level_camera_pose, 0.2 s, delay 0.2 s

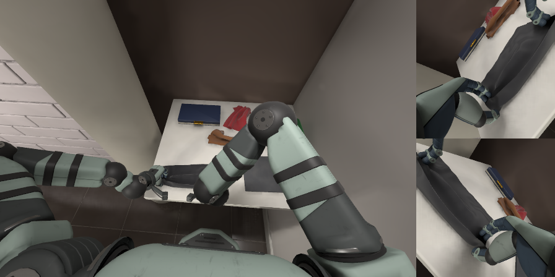R 15 650 230, -1 100 -3, 2 3 100, 26, tips 13 20 104, 20 59 105, 5 59 106, -8 34 55. L -193 650 247, 0 100 -3, -16 -3 -99, 26, tips 13 -20 104, 20 -58 105, 5 -59 105, -8 -33 56. Base. Head 5 54. Camera 671, 0 81 58, 100 0 0
R504663307499600497502503600026t500500500i500500500m500500500r500500500 L452663312500600497484497401026t500500500i500500500m500500500r500500500 B500500500 E500500

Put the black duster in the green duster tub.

R503662303499599490502510599026t500499500m500500499 L452663307499599490484490402027t500501500
